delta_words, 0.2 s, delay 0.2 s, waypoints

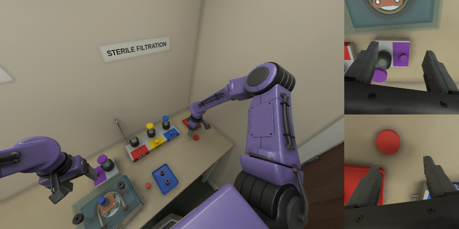R 141 620 487, -2 100 2, -65 0 -76, 64. L -327 464 136, 0 100 0, -89 0 -45, 68. Base. Camera 695, 0 69 73, 100 0 0

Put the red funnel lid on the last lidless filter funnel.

R right 31 down 39 near 2 tipnear 1 ccw 1 tipright 1 L left 1 tipaway 0 B500500500
